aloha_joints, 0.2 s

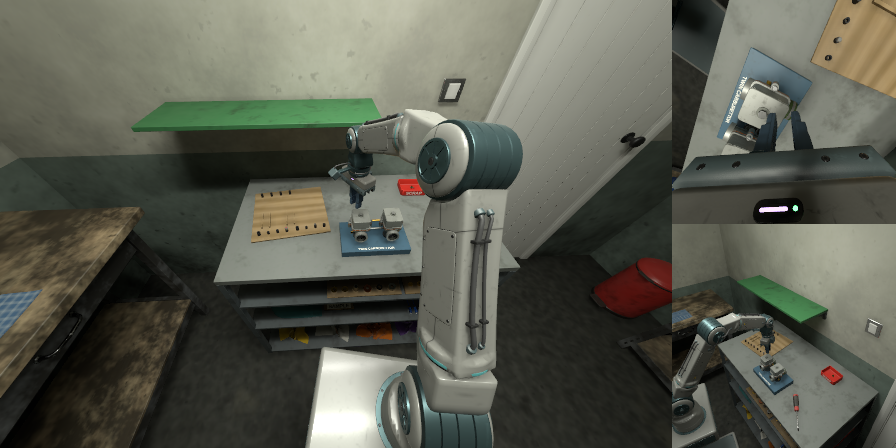R joints -4 31 20 86 -11 64 72, 588 172 174, 0 1 -100, 72 70 1, 18. Torso joints 509. Camera 4 161 671, 69 9 -72, 13 -99 0
[-0.075, 0.546, 0.342, 1.506, -0.184, 1.114, 1.249, 0.17, 0.509]

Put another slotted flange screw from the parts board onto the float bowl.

[-0.120, 0.641, 0.445, 1.388, -0.270, 1.169, 1.015, 0.17, 0.510]
